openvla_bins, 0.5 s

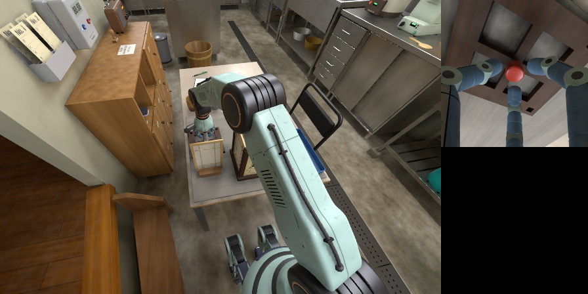R -77 -50 833, 0 59 81, -19 -80 58, 34, tips 0 -25 146, 21 13 147, -22 13 147. Base. Camera 707, 0 -58 -81

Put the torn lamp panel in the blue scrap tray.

128 77 57 128 128 128 62 128 128 128 128 128 128 128 128 128 128 128 128
